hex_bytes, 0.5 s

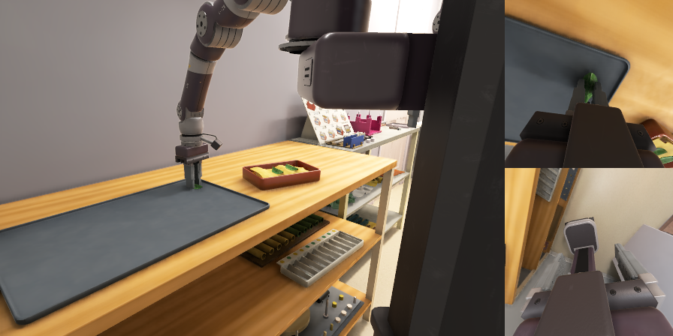R 446 97 735, 0 100 0, 100 0 -5, 94. L -180 317 891, 0 100 0, 56 0 83, 18. Base. Camera 1195, 0 29 96, 100 -2 0

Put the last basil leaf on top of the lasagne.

8008008008008008000007FB82480180180F805F72800800800
